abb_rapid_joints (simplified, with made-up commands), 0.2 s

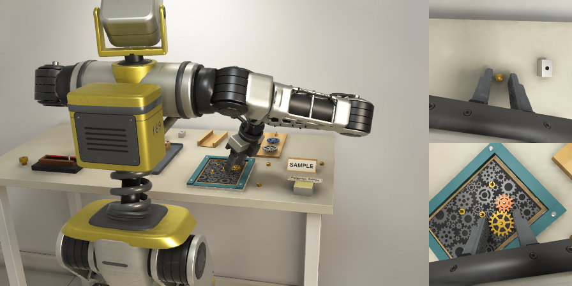R joints 53 65 -78 128 -116 54 3, 361 -149 827, 23 42 -88, 88 -48 0, 40. L joints 72 33 -80 68 66 -62 -155, 631 205 840, 41 -9 -91, -21 -98 0, 27. Torso joints 384. Base. Camera -914 -451 1387, 90 26 -35, 26 -96 -3
T_ROB_R: MoveAbsJ [53.4,64.8,-77.9,128.0,-116.3,53.8,2.6], v10, fine, tool0;
T_ROB_R: g_MoveTo 40.4;
T_ROB_L: MoveAbsJ [71.9,33.3,-79.6,68.4,65.5,-62.0,-154.8], v10, fine, tool0;
T_ROB_L: g_MoveTo 27.0;
Set_torso [383.5];
Set_base [0.0,0.0,0.0];

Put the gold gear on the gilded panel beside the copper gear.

T_ROB_R: MoveAbsJ [53.4,64.8,-77.9,128.1,-116.4,53.8,2.6], v10, fine, tool0;
T_ROB_R: g_MoveTo 55.4;
